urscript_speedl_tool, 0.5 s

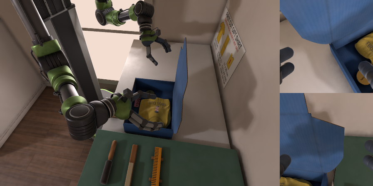R 42 449 303, 94 34 7, 8 0 -100, 101, tips 0 -59 146, 12 60 147, -12 59 147. L 105 507 680, 60 74 -31, -63 19 -75, 90, tips 0 54 145, 12 -53 147, -12 -52 147. Base. Camera 730, -1 76 65, 100 2 0

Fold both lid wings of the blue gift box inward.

speedl(in_tool([0.002, 0.002, 0.047, 0.12, -0.01, -0.06]), a=5) # right
rq_move(55) # right
set_thumb([0.000, 0.004, 0.001]) # right
set_index([0.000, -0.003, 0.000]) # right
set_middle([0.000, -0.003, 0.001]) # right
speedl(in_tool([0.067, -0.036, -0.005, -0.01, 0.26, -0.24]), a=5) # left
rq_move(61) # left
set_thumb([0.000, 0.002, 0.000]) # left
set_index([0.000, -0.003, 0.000]) # left
set_middle([0.000, -0.004, 0.000]) # left
set_base([0.000, 0.000, 0.000])
